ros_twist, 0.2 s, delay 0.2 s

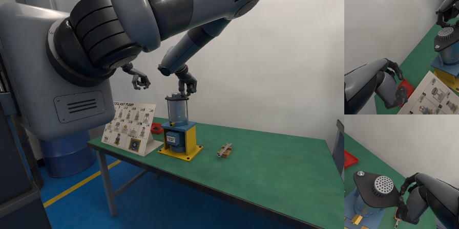R 581 -50 311, 0 -1 -100, 100 0 0, 6, tips 17 29 107, 25 60 109, 6 44 65, -13 42 57. L 552 254 351, 1 0 -100, -97 26 -1, 6, tips 18 -31 108, 25 -62 109, 6 -43 74, -13 -40 67. Base. Camera -94 -499 456, 74 61 -27, 62 -78 -8

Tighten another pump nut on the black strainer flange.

right_twist: {linear: {x: -0.001, y: 0.003, z: -0.003}, angular: {x: -0.01, y: 0.03, z: 1.44}}
right_gripper: {position: 0.000}
right_thumb: {thumb_x: 0.005, thumb_y: 0.016, thumb_z: 0.000}
right_index: {index_x: 0.001, index_y: -0.020, index_z: 0.000}
right_middle: {middle_x: 0.000, middle_y: 0.000, middle_z: 0.030}
right_ring: {ring_x: 0.000, ring_y: 0.000, ring_z: 0.025}
left_twist: {linear: {x: 0.000, y: 0.000, z: 0.000}, angular: {x: 0.00, y: 0.00, z: 0.00}}
left_gripper: {position: 0.006}
left_thumb: {thumb_x: 0.000, thumb_y: 0.000, thumb_z: 0.000}
left_index: {index_x: 0.000, index_y: 0.000, index_z: 0.000}
left_middle: {middle_x: 0.000, middle_y: 0.000, middle_z: 0.000}
left_ring: {ring_x: 0.000, ring_y: 0.000, ring_z: 0.000}
cmd_vel: {linear: {x: 0.000, y: 0.000}, angular: {z: 0.00}}
